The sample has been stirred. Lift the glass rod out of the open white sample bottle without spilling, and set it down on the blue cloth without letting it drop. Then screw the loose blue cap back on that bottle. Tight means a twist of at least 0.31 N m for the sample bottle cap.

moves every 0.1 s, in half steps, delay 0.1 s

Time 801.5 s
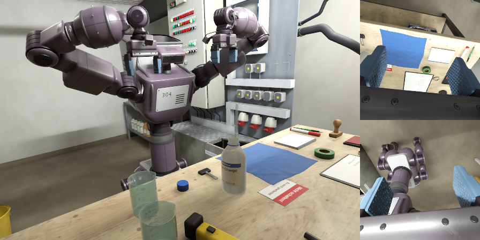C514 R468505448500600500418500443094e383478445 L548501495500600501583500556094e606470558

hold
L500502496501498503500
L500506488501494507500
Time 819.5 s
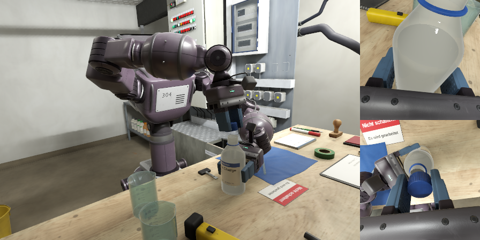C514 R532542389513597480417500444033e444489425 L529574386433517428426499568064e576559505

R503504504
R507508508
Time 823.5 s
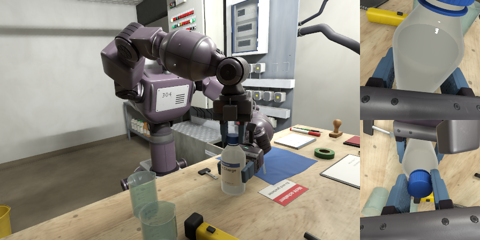C514 R534551390500600500583500444033e464479435 L529574386433517428427499568064e575559504

R499500497500578500500e483524481
R499502497500570500500e487518486
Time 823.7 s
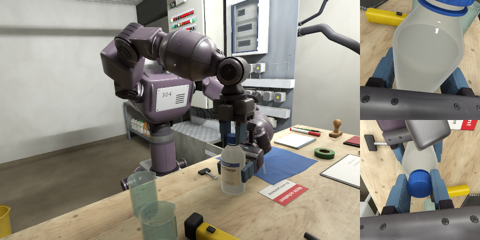C514 R534551390500600500564500423033e462481433 L529574386432517429427499569064e576559504

R501500498498560499500
R500500500498548499500
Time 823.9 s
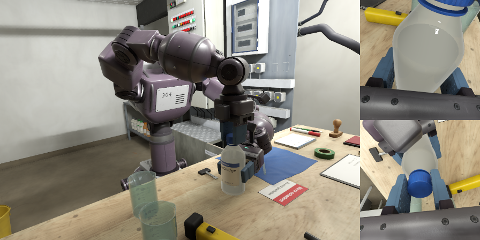C514 R534551390500600500544501410034e461482432 L529574386432517429428499569064e576559504

R503500499498530499500
R503500499
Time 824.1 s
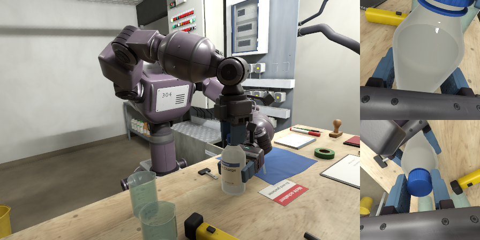C514 R533551390500600500531500405034e462481433 L529574386432517429427499569064e576559504

L498500499499496497500
hold
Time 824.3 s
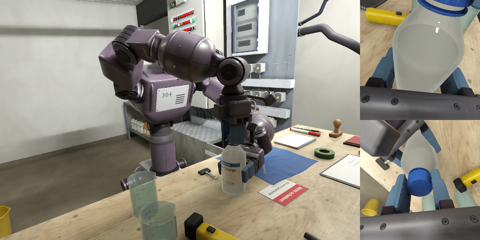C514 R533551390499600500530500404033e462481433 L529574386432517429428499569064e576559504

hold
R503500499500504500523 L498500499499496497530
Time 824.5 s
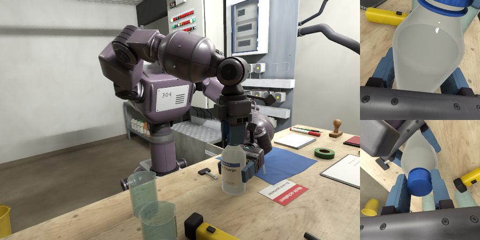C514 R533551390500600500530500404033e462481433 L529574386432517429427499569064e576559504

hold
hold
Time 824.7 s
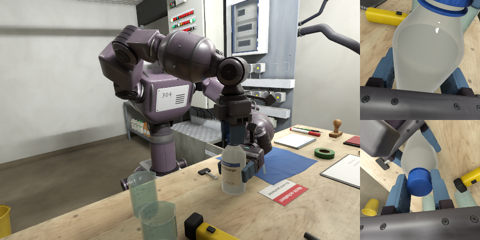C514 R533551390499600500529501404033e462482433 L529574386432517429427499569064e576559504

R503500499499504497500
R500500500
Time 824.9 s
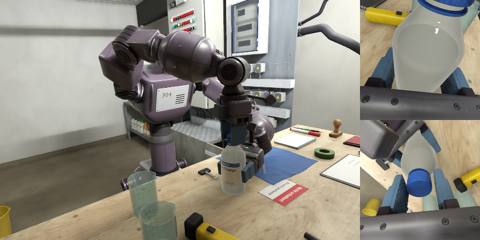C514 R534551389499600500529500404048e462482433 L529574386432518428427499569072e576559504

hold
R500498500500500500538 L502502501
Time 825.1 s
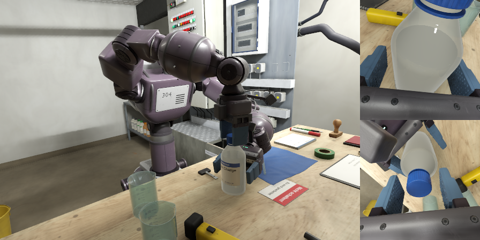C514 R534551389500600500528500404056e462481433 L529574386433518428427500568094e576558504

R500490500 L507500508
R499478502 L515498515
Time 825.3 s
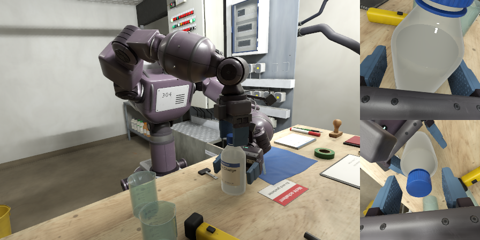C514 R534551389500600500528500404077e462481433 L529574386433518428426500568094e577559505

R497458501 L527494529
R492440502 L538488542
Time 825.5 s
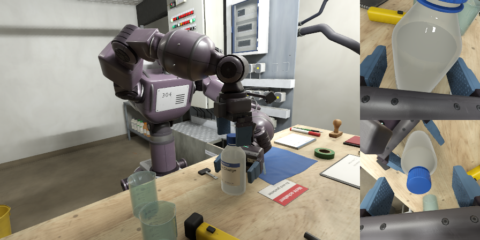C514 R534549389500600500528500404094e461480433 L530574388434518427426500568094e579559506

R471430507e459468504 L549476552
R446434511e430468498 L551466556
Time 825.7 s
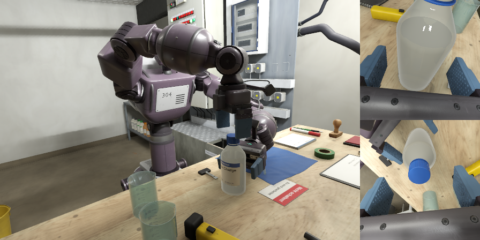C514 R532540390500600500528500404094e457476434 L536572393434518427426500567094e588558513

R423450514 L549460552
R418470516 L544464548
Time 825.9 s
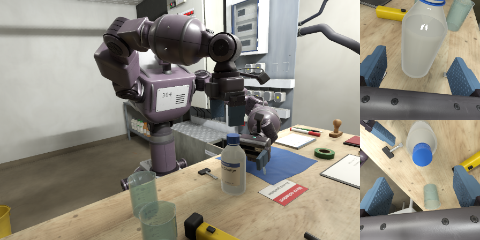C514 R525533391501600500528499404094e448472434 L541568400434518427426500567094e595555518

R435486514 L533472535
R458496509 L520482522
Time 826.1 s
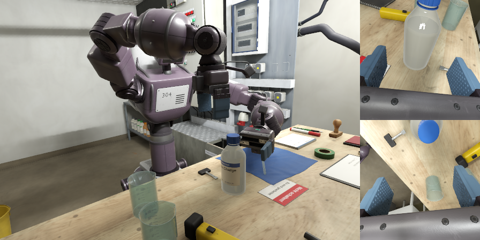C514 R517531393501600500528499404094e440470434 L546564405434518427426500567094e600553523

R482502504
R496502500 L503498502
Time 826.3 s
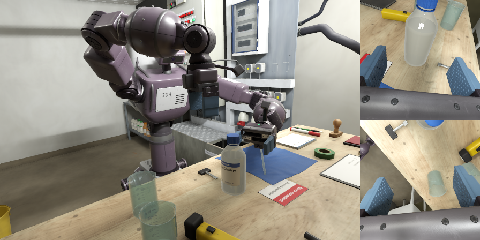C514 R513531394501600500528499404094e437469434 L547563406434518427426500568094e601553524

hold
R500498500
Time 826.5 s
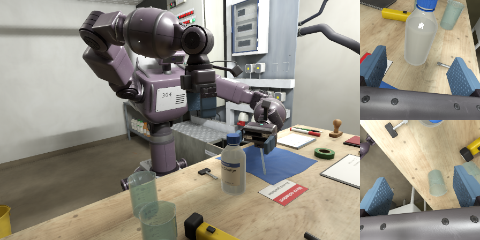C514 R513531394500600500528500404094e437469434 L547563406433518428426500568094e601553524

hold
hold
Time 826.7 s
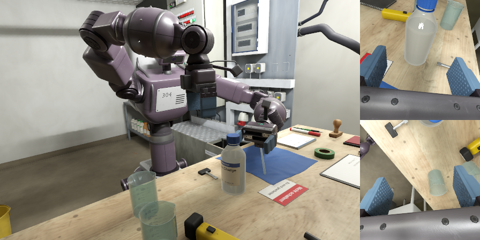C514 R513531394500600500528500404094e437469434 L548563406433518428426500568094e601553524

hold
hold
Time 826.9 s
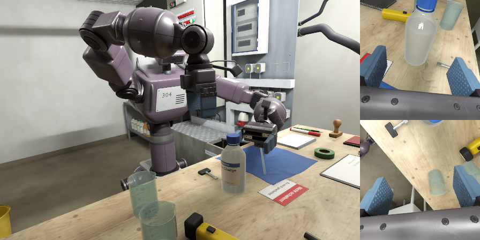C514 R513531394500600500528500404094e437469434 L548563406433518428426500568094e601553524

hold
hold
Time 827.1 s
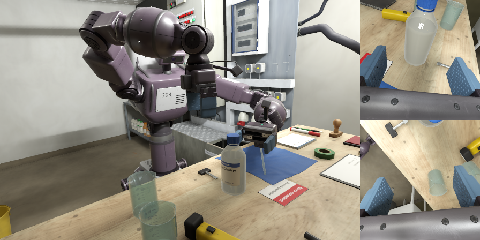C514 R513531394500600500528500404094e437469434 L548563406433518428426500568094e601553524

hold
hold
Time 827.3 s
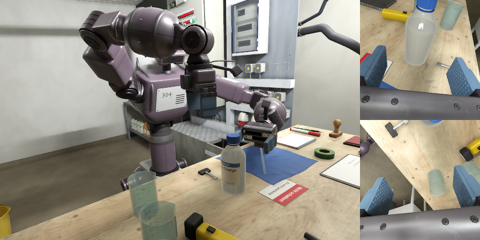C514 R513531394500600500528500404094e437469434 L548563406433518428426500568094e601553524

hold
hold
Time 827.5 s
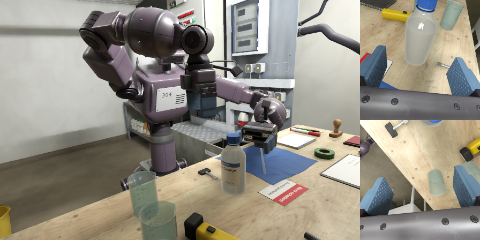C514 R513531394500600500528500404094e437469434 L548563406433518428426500568094e601553524

hold
hold
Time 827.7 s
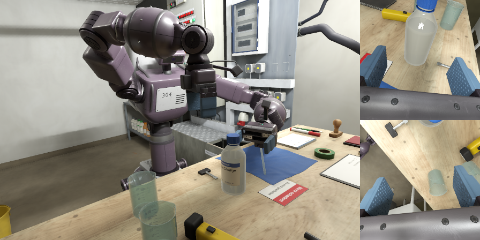C514 R513531394500600500528500404094e437469434 L548563406433518428426500568094e601553524

hold
hold
